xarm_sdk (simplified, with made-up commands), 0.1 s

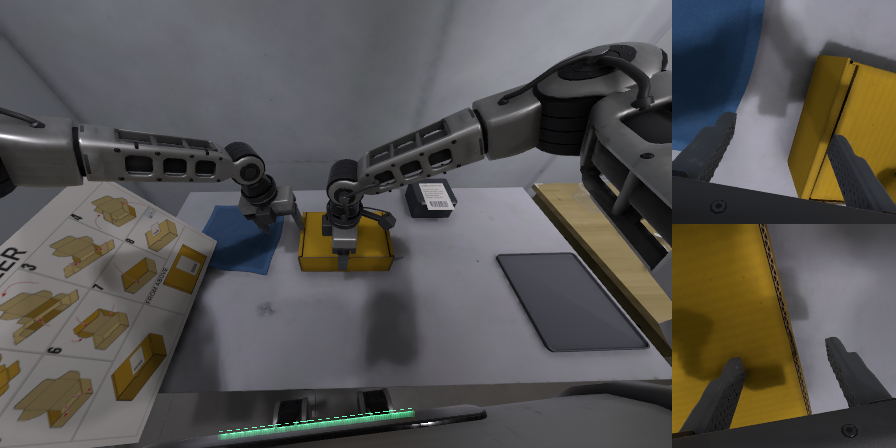R 407 -49 89, 0 1 -100, -100 10 0, 70. L 487 94 97, 8 -16 -98, -7 -99 16, 79. Base. Head -5 50. Camera 117 -7 544, 63 -6 -77, -9 -100 0
right.set_servo_cartesian([406.7, -49.0, 88.8, 179.8, 0.5, -95.5])
right.set_gripper_position(539)
left.set_servo_cartesian([487.2, 94.2, 96.9, 170.8, -5.0, -3.1])
left.set_gripper_position(614)
base.move(0.0, 0.0, 0.0)
head.move(-5.3, 50.4)

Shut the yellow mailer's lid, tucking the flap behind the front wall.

right.set_servo_cartesian([400.4, -63.0, 114.4, 176.9, 3.7, -101.7])
right.set_gripper_position(508)
left.set_servo_cartesian([485.9, 87.1, 124.5, 169.8, -5.5, 3.1])
left.set_gripper_position(444)
head.move(-5.2, 50.3)
